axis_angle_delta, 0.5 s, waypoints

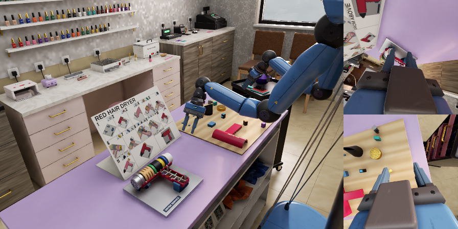R 533 -256 158, 50 -5 -87, -9 -100 0, 68. L 554 343 124, -1 57 -82, -90 -37 -24, 32. Base. Camera -43 1165 730, 57 -68 -46, -78 -63 -4

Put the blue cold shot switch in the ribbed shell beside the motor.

right position: 0.0 0.0 0.0; rotation: 0.94 0.17 -0.31 0.2
left position: 0.6 -18.3 -0.2; rotation: -0.57 -0.35 0.74 32.6
base: 0.0 0.0 0.0
